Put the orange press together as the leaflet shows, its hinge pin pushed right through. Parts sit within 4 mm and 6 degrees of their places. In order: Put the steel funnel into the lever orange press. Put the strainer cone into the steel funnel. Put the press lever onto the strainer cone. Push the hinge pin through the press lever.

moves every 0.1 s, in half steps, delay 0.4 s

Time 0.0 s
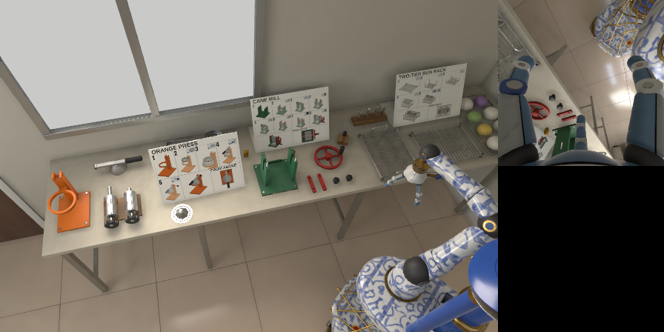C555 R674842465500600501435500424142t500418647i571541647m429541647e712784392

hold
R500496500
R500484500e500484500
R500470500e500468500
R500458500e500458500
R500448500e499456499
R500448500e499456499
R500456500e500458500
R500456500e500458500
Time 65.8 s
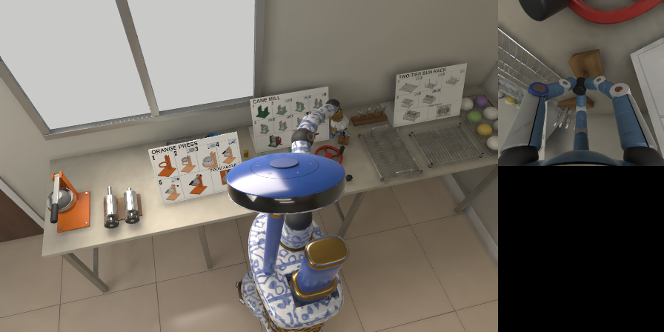C555 R628879574543590511453512588016t500483646i512507646m486509646e558806501

R454408485497498518500t500516492i483490490m519487488
R435420478494498523500t500518491i481489488m521485486
R419434476494498527500t500520489i479487485m523484483
R411444474494498529500t500521488i478487484m524483482
R409450472493498531500e485458478
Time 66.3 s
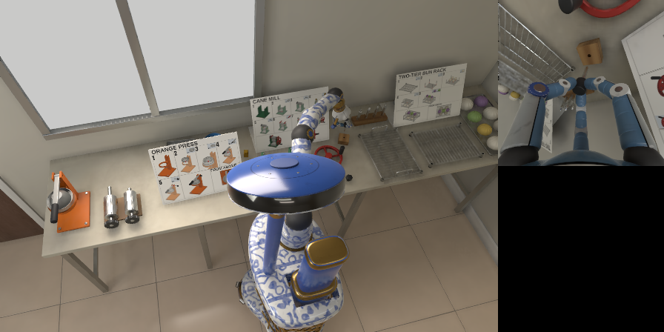C555 R622857572536593511452509587016t500483646i512507646m485509646e557793497

R407450472493496533500e487462478
R405452471493496533500e491464476
R407452472493498533500e495468477
R405454473493498533500e493472479
R402458477493496535500
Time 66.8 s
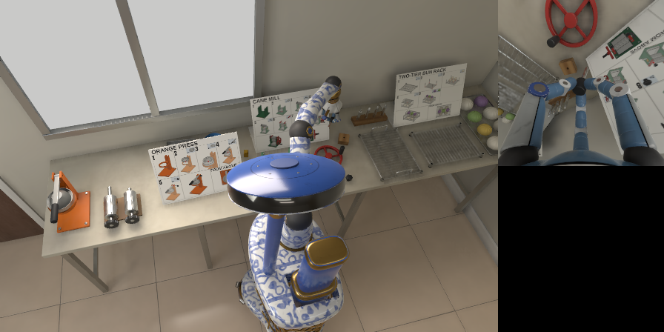C555 R599842565511599507449500586016t500484646i512507645m486508646e552779490

R402460479493496535500
R402462481493498535500
R399466483493498535500
R397470484493496535500
R397472486495496536500
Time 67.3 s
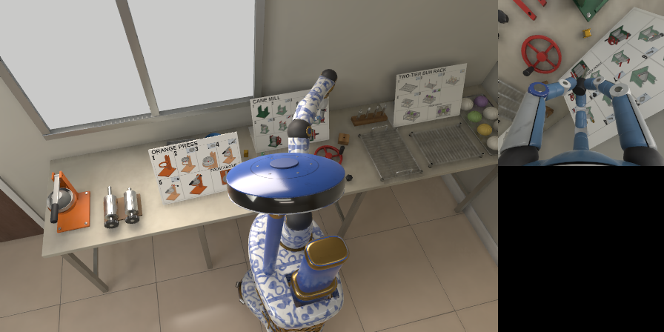C555 R572830558482598501448489585016t500484646i512507645m486508646e550771484

R395476486495496536500e487492492
R395478488493496535500e484496496
R394482492492498537500i479486485e486498498
R393486496494498538500
R391488496495496536500
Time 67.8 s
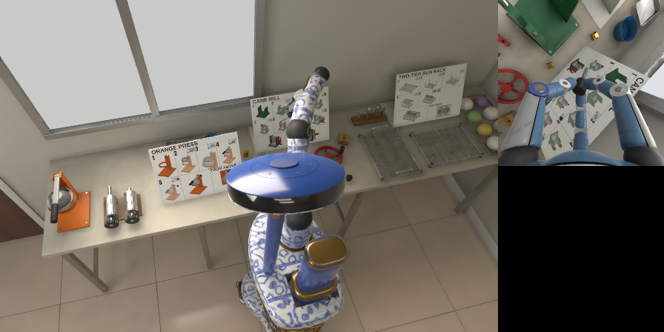C555 R547822554456590496450479584016t500484646i512507645m485508646e548768481

R391492498495496536500
R391496500493498535500
R391498502493498535500t499521488m523482482
R390500504495498536500
R390500504495498536500e477522517
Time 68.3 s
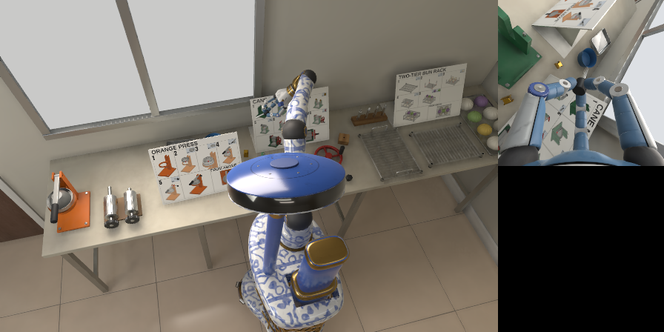C555 R515817552428569489456468584016t500484646i512507645m486508646e544767480

R394500504495498536500e475526518
R404502504495498532500e477526517
R421502502496498526500
R445500502497500520500
R465500501498500512500
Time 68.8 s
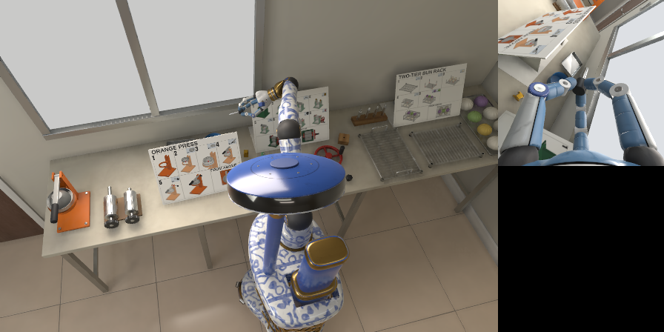C555 R489815552413546483464462585016t500483646i512507645m485508646e540771482

R484502500499500506500
hold
R500500500t499521488i480487486m523482483
hold
hold
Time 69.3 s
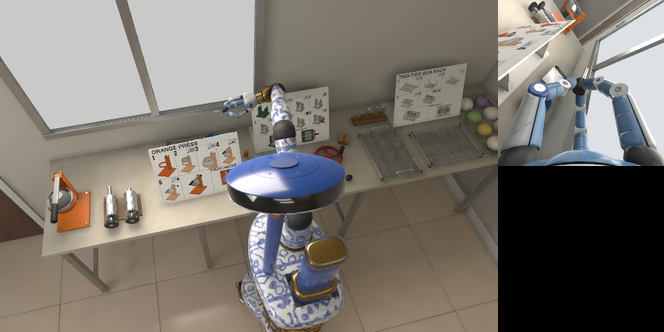C555 R473815553406529481470458586016t500483646i512507645m485508646e535776486

B500502500
B499505500
B499509500
B499512500
B498516500
B497520500
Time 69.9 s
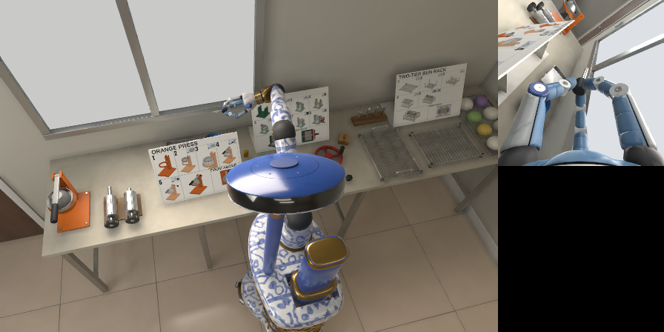C555 R472815552406529481470458586016t500483646i512507645m485508646e534776485

B497523500
B497526501
B497530501
B496533500
R498500500t499521488i481487487 B496536500
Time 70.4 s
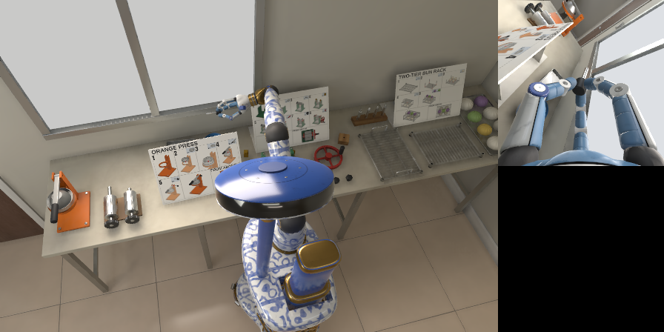C555 R464815549406529481470458586016t500483646i512507645m485508646e528776483

B495539500
B495541500
B495544501
B495546501
B494548500
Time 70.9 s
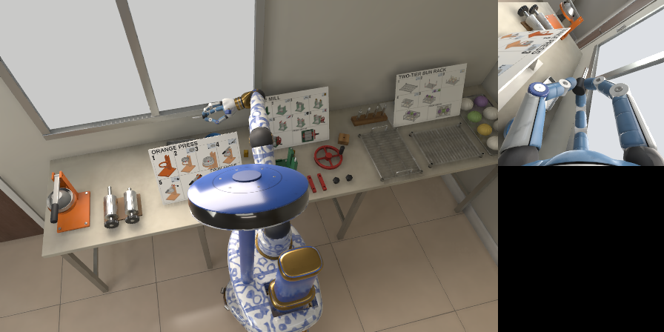C555 R446815542406529481470458586016t500483646i512507645m485508646e509776475

Rt499522487 B494550500
Rt499522487 B494552500
Rt499522487m523481482 B494553501
Rt499522487i482487487 B493554501
Rt499522488i482487488 B493555501
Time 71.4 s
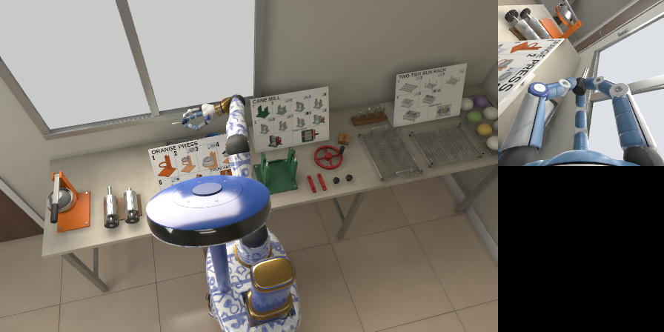C555 R422815532406529481470458586016t500483646i512507645m485508646e485776465

B493556500
Rt499522488 B493557500
Rt499522488 B493557500
Rt499522487 B494556501
Rt499522487 B494556501
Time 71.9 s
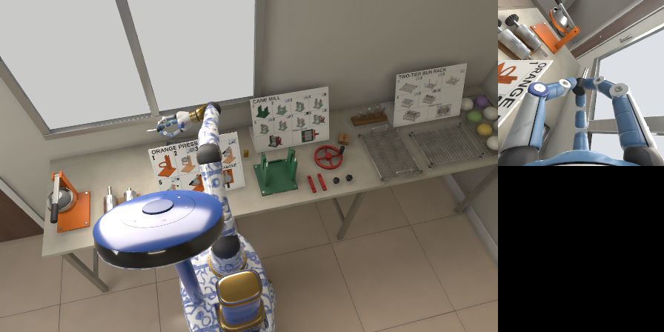C555 R395815521406529481469458586016t500484646i512507646m485508646e458776454

Rt499522487 B493556500
Rt499522487 B493555500
Rt499522487 B494554501
Rt499522487 B494552501
Rt499522487 B494551500
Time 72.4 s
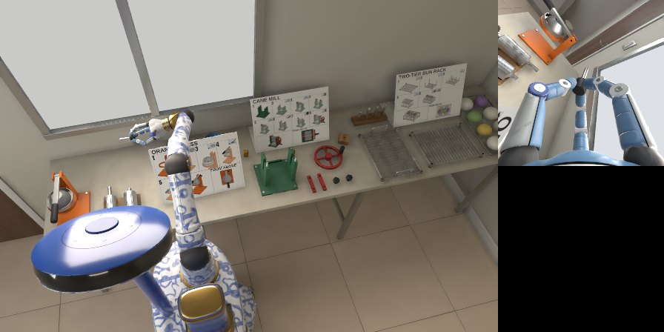C555 R366815509406529480469458586016t500483646i512507646m485508646e430776442

Rt499522487 B494549500
Rt499522487 B494547501
Rt499522487 B494545501
Rt499522487i483487488 B495543500
Rt499522487 B495540500
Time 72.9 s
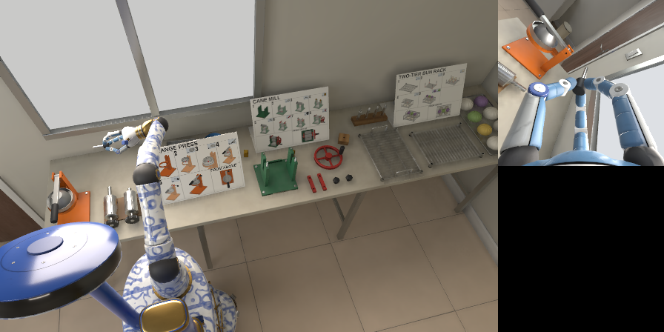C555 R340815498406529480469458585016t500484646i512507646m485508646e404776432

Rt499522487 B496537500
Rt499522487 B496534500
Rt499522487 B496531501
Rt499522487 B496528501
Rt499522487 B497525500
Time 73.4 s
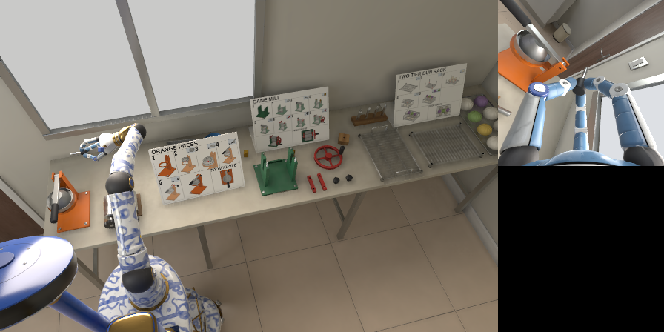C555 R319815489406529480469458585016t500484646i512507646m485508646e383776423

Rt499522487i483488489 B498522500
Rt499522487 B498518500
Rt499522487 B498514500
Rt499522487 B499511500
Rt499522487 B499507500
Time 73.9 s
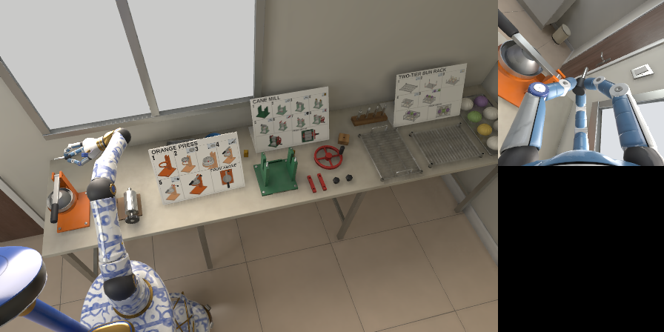C555 R305815483406529480469458585016t500484646i512507646m485508646e369776417

Rt499522487
Rt499522487
Rt499522487
Rt499522487
Rt499522487
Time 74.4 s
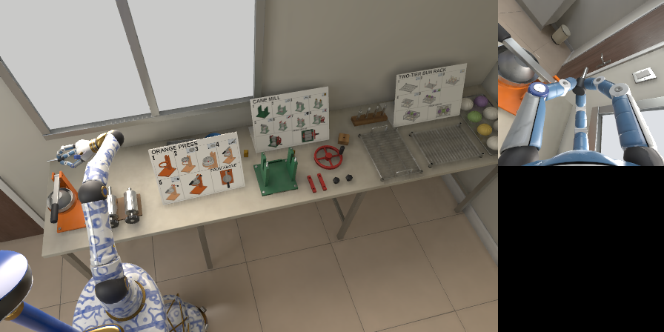C555 R301815481406529480469458585016t500484646i512507646m485508646e364776415

Rt498522487
Rt498522487i484488489
Rt498522487
Rt498522487
Rt498522487
Rt498522487
R502508500t498522487
R506520503t498522487
R513540506t498522487
R519560509500500498500t498522487i484488490
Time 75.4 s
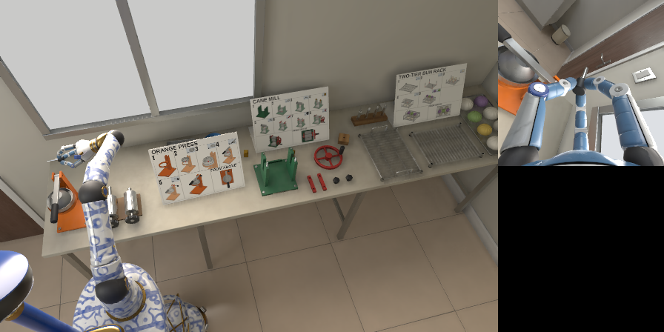C555 R301815481406529480469458585016t500484646i512507646m485508646e365776415

R522580514t498522487
R524594514500500498500t498522487
R518592511t498522487
R509580506500500498500t498522487
R502560502t498522487
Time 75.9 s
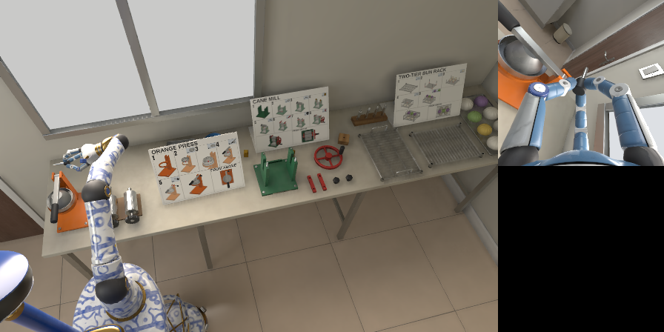C555 R305828483407529480469458585016t500484646i513507646m486508646e366782419

R498538500t498522487e490522511
R498518500t498522487
Rt498522487
R500500500t498522487
Rt498522487
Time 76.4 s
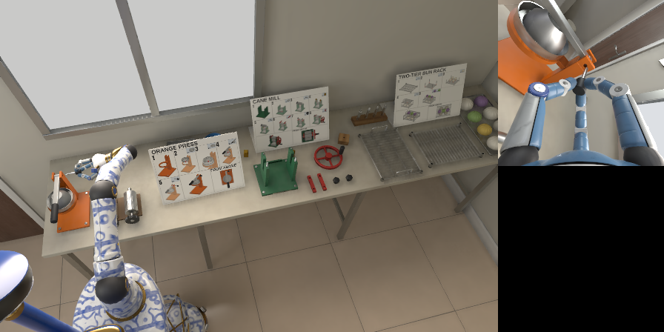C555 R307846485407530480468459585016t500484646i513507646m486508646e367791424

Rt498522487
Rt498522487
Rt498522487
Rt498522487i485488490m523480482
Rt498522487
R496498499t498522487
R492498499t498522487
R488498496t498522487
R488498496t498522487
R488498496t498522487
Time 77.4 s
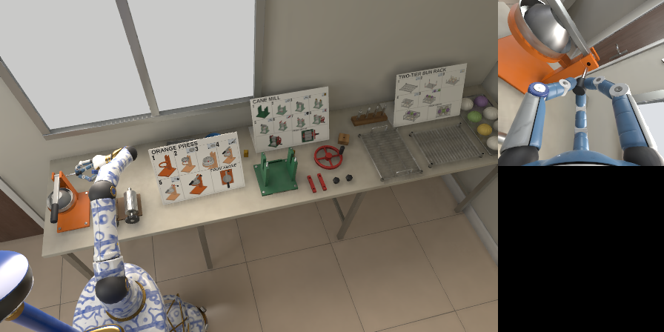C555 R306848485407530480468459585016t500484646i513507646m486508646e365792425

R488498498t498522487
R488498498t498522487
R488500496t498522487
R488500496t498522487
R488498496t498522486
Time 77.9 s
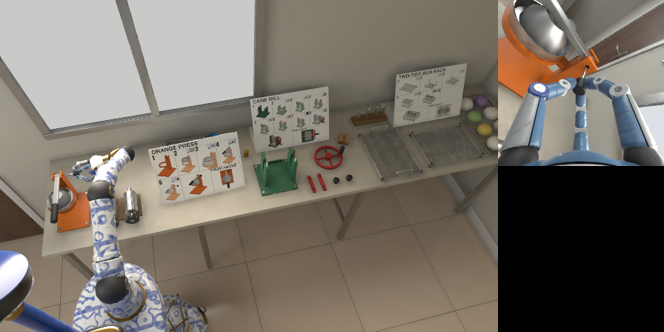C555 R303847484407530480468459585016t500484646i513507646m486508646e364791424

R490498498t498522486
R490498498t498522487
R488500498t498522487
R488500496t498522487
R488500496t498522487
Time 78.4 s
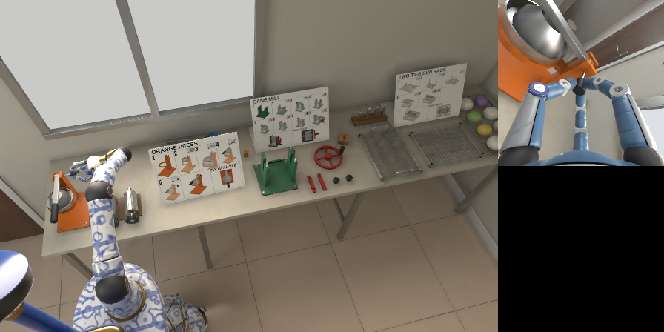C555 R300847483407530480468459585016t500484645i513507646m486508646e363791424

R488498496t498522487
R488498496t498522487
R488498496t498522487
R488500498t498522487
R490500498t498522487
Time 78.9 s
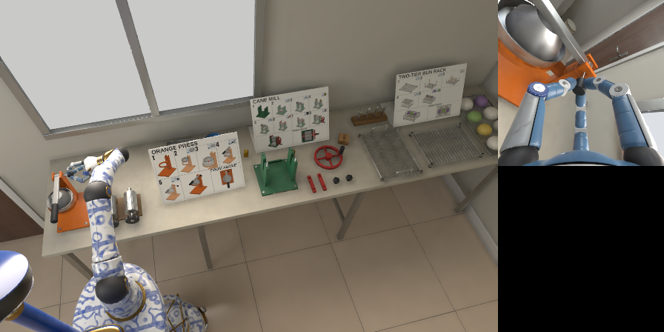C555 R297847483407530480468459585016t500484645i513507646m486508646e361791423

R490500496t498522487
R488498496t498522487
R488498496t498522487
R488500496t498522487
R488500496t498522487
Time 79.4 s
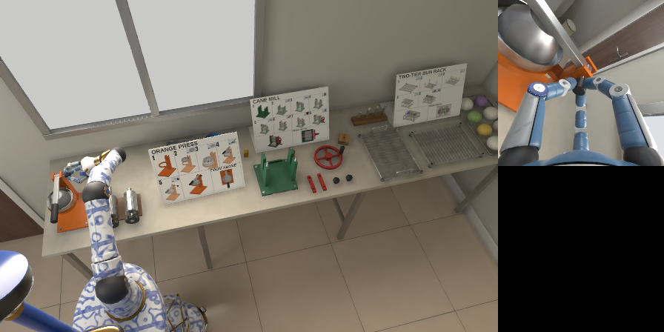C555 R295847482407530480468459585016t500484645i513507646m486508646e360791423

R488498496t498522487m522480482
Rt498522488i486489491m522480483
R492498499t498522487
Rt498523487m522481483
Rt498523487
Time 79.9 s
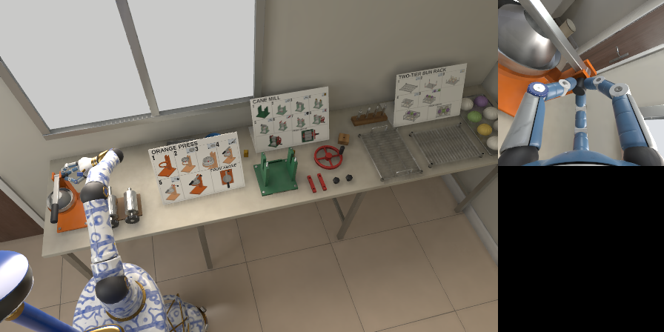C555 R292847481407531480468459585016t500483645i512507646m485508646e359790422

R498500500t498523487m523481482
Rt498523487
Rt498523487
Rt498523487
R500500500t498523487
Rt498523487
Rt498522487
Rt498522487
Rt498522487
Rt499513494i492494496m514489492
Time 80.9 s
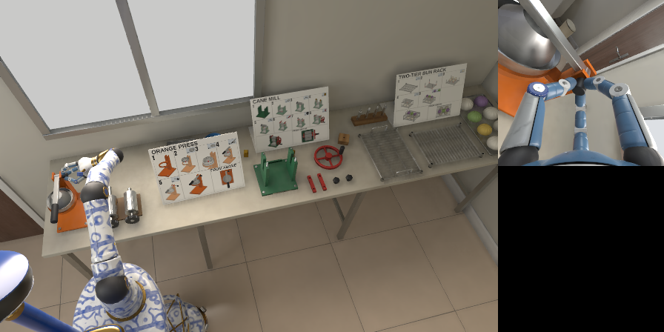C555 R292847482407530480468459585016t500483645i512507646m485508646e359790422

Rt500501500i499499500m501499500
Rt500499500i501500500m499500500
Rt500499500i501501500m499500500
Rt500499499i502501499m499500499
Rt500498499i502501499m498501499
Rt500492500i509505500m493504500
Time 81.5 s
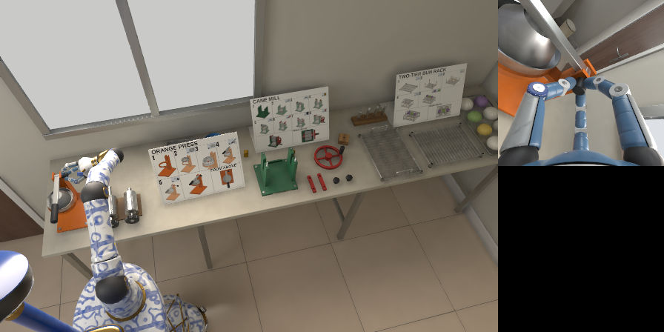C555 R292847482407530480468459585020t500481646i514507646m484509647e359790422

Rt500491500m493505500
Rt500494501i507505501m495504501
Rt500499501
hold
R504498501t500501500
R516498503
